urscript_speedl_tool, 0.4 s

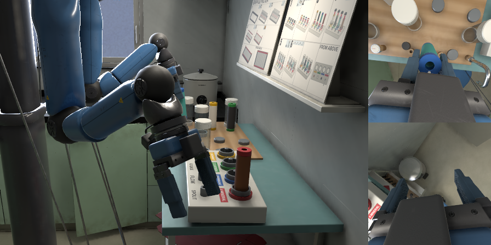R 29 308 546, 36 88 -30, -63 0 -78, 94. L -11 279 1334, 38 92 6, 1 6 -100, 38. Base. Camera 486, 1 28 96, 100 -2 0

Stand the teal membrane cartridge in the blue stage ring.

speedl(in_tool([0.000, 0.000, 0.000, 0.00, 0.00, 0.00]), a=5) # right
rq_move(0) # right
speedl(in_tool([0.167, 0.123, -0.081, -0.05, 0.33, 0.23]), a=5) # left
rq_move(182) # left
set_base([0.000, 0.000, 0.000])
